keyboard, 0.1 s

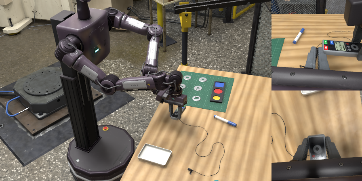R 126 1167 1351, -2 98 -21, -84 9 53, 37. L 158 1165 1455, 81 34 -48, -52 4 -85, 5. Camera 1296, -4 59 81, 100 7 0

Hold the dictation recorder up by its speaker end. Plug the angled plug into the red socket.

R> x37 L> d1 w1 x5
